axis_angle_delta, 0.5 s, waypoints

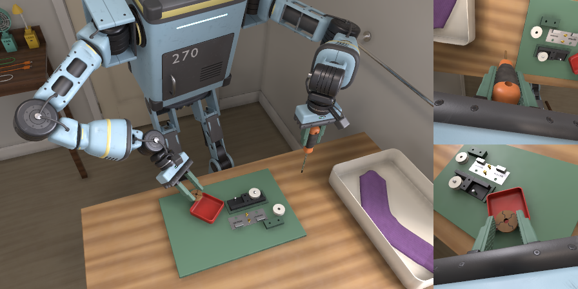R 405 -194 76, 63 35 -70, 49 -87 1, 36. L 526 130 247, -1 1 -100, -28 -96 0, 31. Base. Camera 993 -451 942, -61 35 -72, 51 86 -1

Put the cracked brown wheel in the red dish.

right position: 3.2 1.6 -1.8; rotation: 0.00 -0.03 1.00 0.6; gripper: 0.0
left position: 0.0 0.0 0.0; gripper: 0.0
base: 0.0 0.0 0.0
